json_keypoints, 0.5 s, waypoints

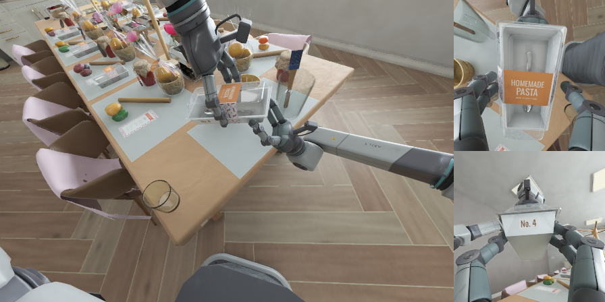R 554 49 958, -4 68 73, 100 4 2, 66, tips 0 -42 145, 12 43 147, -12 39 147. L 550 114 987, 6 -27 -96, -100 -4 -5, 104, tips 0 61 146, 12 -60 147, -12 -59 147. Camera 274 24 1212, 51 22 -83, 25 -96 -10
{"right": {"points": [558.8, -32.9, 870.5, 511.0, 47.1, 957.4, 596.9, 50.2, 959.3], "thumb": [0.0, -41.8, 145.4], "index": [11.5, 43.2, 146.7], "middle": [-11.5, 39.5, 146.6]}, "left": {"points": [542.6, 146.7, 1102.5, 488.2, 111.3, 984.1, 611.6, 116.1, 990.5], "thumb": [0.0, 61.1, 145.7], "index": [11.5, -59.8, 146.7], "middle": [-11.5, -59.5, 146.6]}}

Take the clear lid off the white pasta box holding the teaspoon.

{"right": {"points": [558.8, -32.9, 870.6, 518.4, 47.3, 957.8, 589.4, 49.9, 959.3], "thumb": [0.0, -22.8, 142.4], "index": [11.5, 28.7, 145.5], "middle": [-11.5, 22.9, 144.5]}, "left": {"points": [542.6, 146.7, 1102.5, 496.2, 111.6, 984.6, 603.5, 115.8, 990.2], "thumb": [0.0, 50.9, 145.7], "index": [11.5, -50.8, 146.7], "middle": [-11.5, -49.9, 146.6]}}
